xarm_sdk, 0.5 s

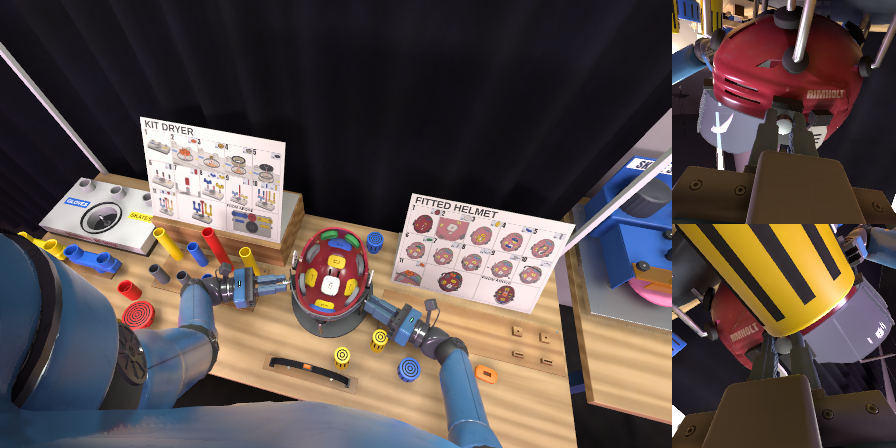R 427 4 130, 35 94 -6, -83 34 45, 17. L 420 251 140, 39 -92 -6, 92 40 0, 16. Base. Head 14 56. Camera 100 18 970, 54 14 -83, 25 -97 0
right.set_servo_cartesian([426.5, 4.2, 129.8, 97.2, 63.3, 166.0])
right.set_gripper_position(156)
left.set_servo_cartesian([420.1, 251.2, 139.7, -176.3, 86.7, 117.0])
left.set_gripper_position(145)
base.move(0.0, 0.0, 0.0)
head.move(14.3, 55.9)

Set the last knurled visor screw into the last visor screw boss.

right.set_servo_cartesian([426.2, 4.2, 129.7, 97.5, 63.3, 165.9])
right.set_gripper_position(0)
left.set_servo_cartesian([421.7, 244.7, 139.7, -239.6, 83.4, 53.3])
left.set_gripper_position(0)
base.move(0.0, 0.2, 0.0)
